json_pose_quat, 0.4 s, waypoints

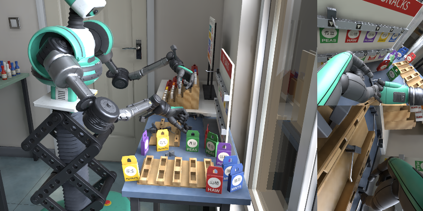R 512 30 32, 69 -12 -71, 18 98 1, 18, tips 15 24 124, 15 70 125, 7 43 74, -10 40 66, -21 39 59. L 494 145 201, -19 -81 -55, -98 19 6, 8, tips 15 -30 124, 15 -64 126, 6 -43 74, -10 -40 66, -21 -39 59. Base. Camera 528 -1213 583, -11 94 -33, 99 11 0
{"right": {"position": [0.512, 0.030, 0.032], "rotation": [0.377, 0.083, 0.922, -0.030], "gripper": 0.018, "thumb": [0.015, 0.024, 0.124], "index": [0.015, 0.070, 0.125], "middle": [0.007, 0.043, 0.074], "ring": [-0.010, 0.040, 0.066], "little": [-0.021, 0.039, 0.059]}, "left": {"position": [0.494, 0.145, 0.201], "rotation": [0.381, 0.571, -0.671, 0.281], "gripper": 0.008, "thumb": [0.015, -0.030, 0.124], "index": [0.015, -0.064, 0.126], "middle": [0.006, -0.043, 0.074], "ring": [-0.010, -0.040, 0.066], "little": [-0.021, -0.039, 0.059]}, "base": [0.000, 0.000, 0.000]}

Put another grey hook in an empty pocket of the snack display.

{"right": {"position": [0.519, 0.030, 0.026], "gripper": 0.011, "thumb": [0.015, 0.028, 0.124], "index": [0.015, 0.065, 0.125], "ring": [-0.010, 0.040, 0.065]}, "left": {"thumb": [0.015, -0.031, 0.124], "index": [0.015, -0.064, 0.125], "middle": [0.006, -0.043, 0.075]}}
